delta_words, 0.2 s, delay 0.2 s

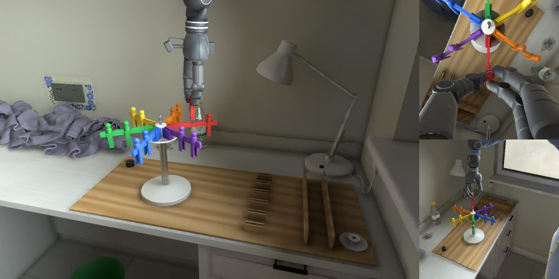R -47 239 830, -7 100 4, -20 -5 98, 2, tips 0 -14 176, 15 14 179, -15 6 176. Base. Camera 558, -1 41 91, 100 1 0

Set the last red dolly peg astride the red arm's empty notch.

R right 1 down 4 tipaway 1 tipleft 2 close 2t500504499i500492497m500501501 B500500500
